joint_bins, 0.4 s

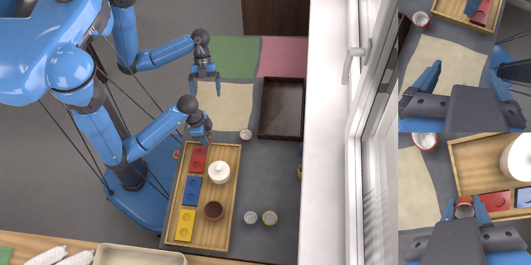R joints -35 -10 124 -6 -106 33, 346 -55 87, 17 0 -99, 0 -100 0, 37. L joints 11 -19 131 38 -110 -80, 319 131 125, 7 -57 -82, -99 -12 0, 94. Torso joints 641. Base. Camera 649 -856 1479, -20 50 -84, 98 16 -14

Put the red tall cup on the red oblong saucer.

133 103 144 129 138 124 95 128 128 128 128 128 128 255 128 128 128 128
